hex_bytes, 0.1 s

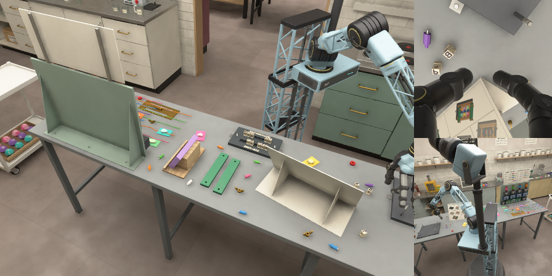R 790 1045 862, -17 98 -7, 2 -7 -100, 26, tips 0 -26 176, 30 122 160, 0 24 178, -30 124 157. Base. Camera 1192, -1 66 75, 100 1 0

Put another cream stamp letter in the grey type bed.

7589328408157FE84DD36800800800800800800800800800800800800800800800
